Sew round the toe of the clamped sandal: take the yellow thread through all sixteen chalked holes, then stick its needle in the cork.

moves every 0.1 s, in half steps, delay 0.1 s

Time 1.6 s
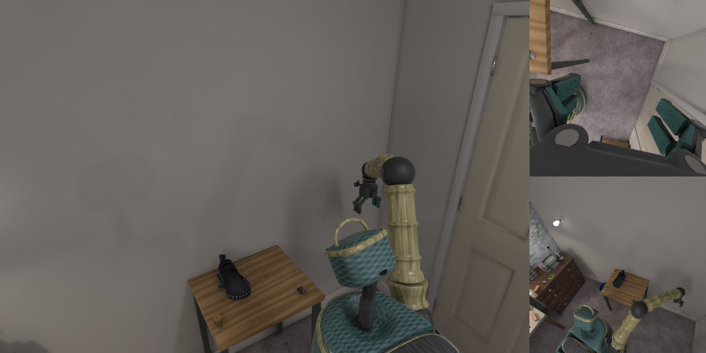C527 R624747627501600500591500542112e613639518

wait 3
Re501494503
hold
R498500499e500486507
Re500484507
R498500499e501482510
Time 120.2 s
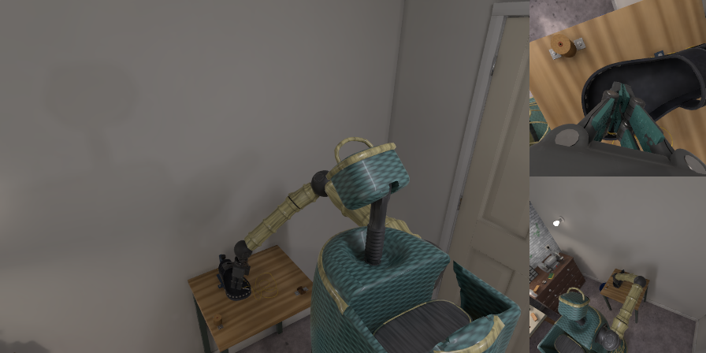C527 R451806556478597503515500599001e557674569

R511500497
R510502499
R510502499501500498500
R511502497499500497500
R509500496499500497500
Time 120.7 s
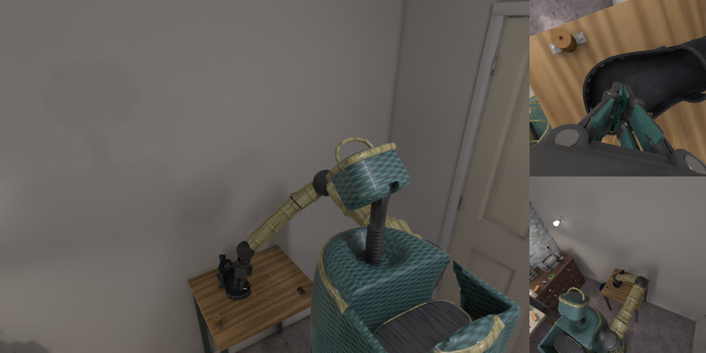C527 R454806556478598503515500599001e559674569

R510502499499500497500
R511502497499500497500
R511502497499500497500
R509502496499500497500
R508502498499500497500
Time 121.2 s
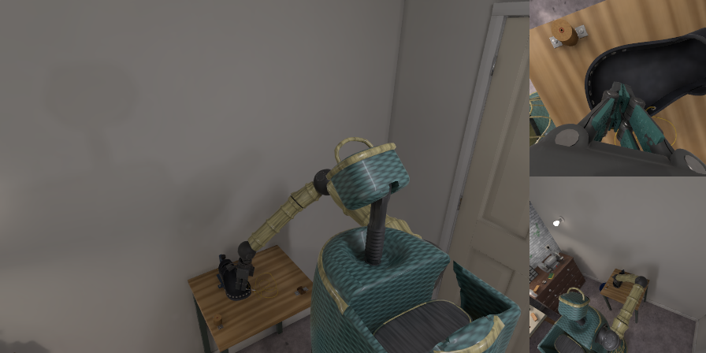C527 R457807555481598503515500599001e560673570

R510502499499500497500
R508500498
hold
hold
hold
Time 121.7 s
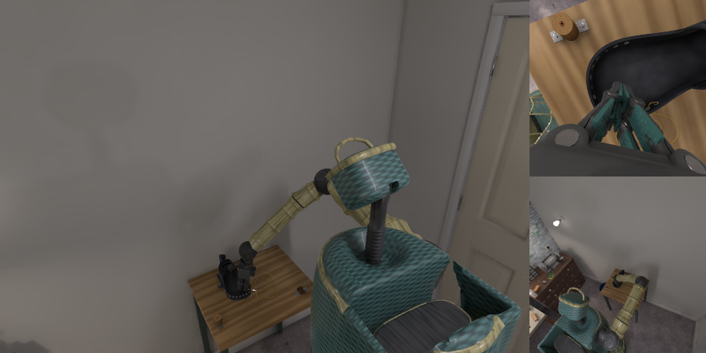C527 R459807555482598502515500599001e560673570

R500500500500500500510
R500500500500500500506
hold
hold
hold
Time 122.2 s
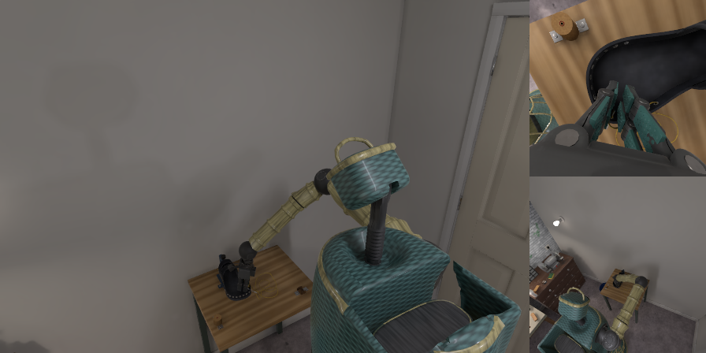C527 R459807555482598502515500599012e560673570

hold
R500494500
R498482499e506490501
R498474499e506486501
R498472499e504484500
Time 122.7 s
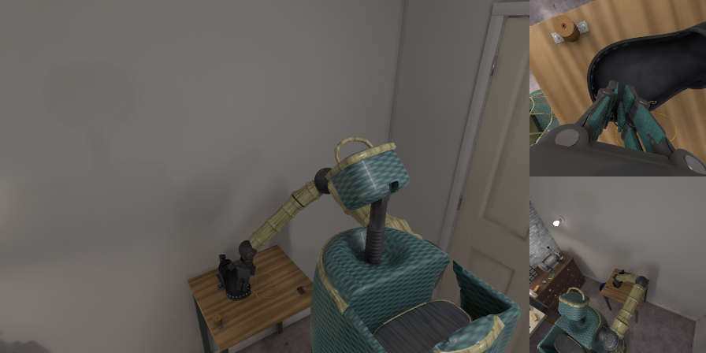C527 R458803555482598502515500599012e561671570

R497478501e504488500
R499488502e504492500
R500496500e498498499
hold
hold
hold
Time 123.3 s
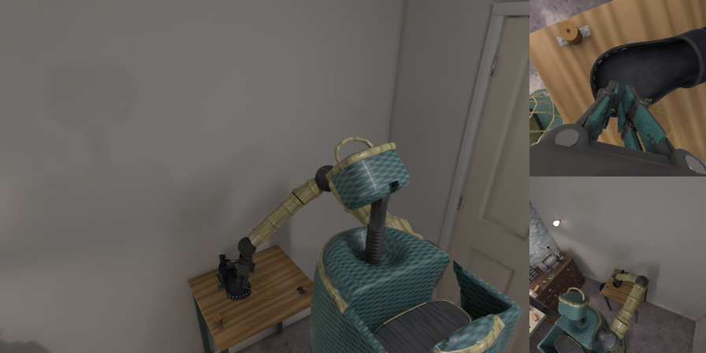C527 R458801555482598502515500599012e561669570

R510500499
R523500497
R540500496501498498500e525486508
R555502491e529490510
R565504490499498497500e535486512
R566508491500498496500e533488511
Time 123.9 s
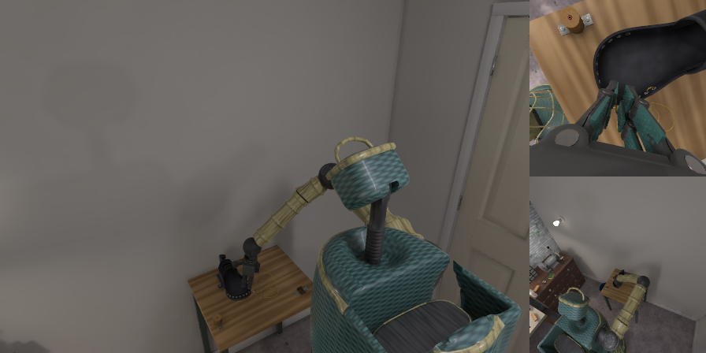C527 R469801553483598502513500599012e568666572

R553522494500498496500e519500507
R538538495e502518504
R527542498499500495500
R524544498
R523548500
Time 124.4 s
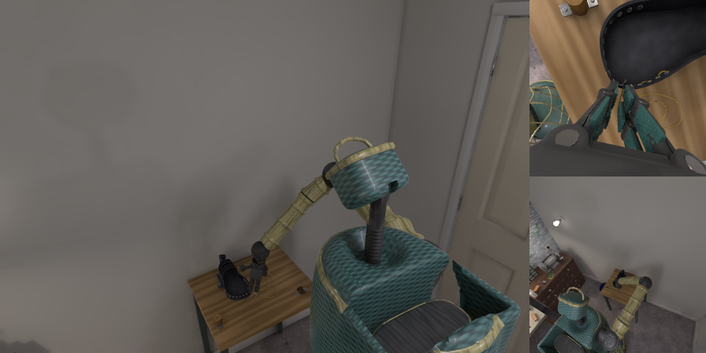C527 R473805552479598503512499599012e570667573

R523552500
R523552500
R522552499496502484494
R522552499496502484494
R522552499496502484494
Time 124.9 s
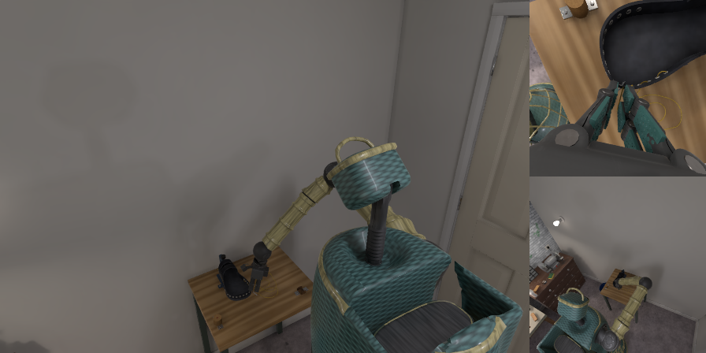C527 R473805553478598503512499599006e570666573

hold
hold
hold
hold
hold
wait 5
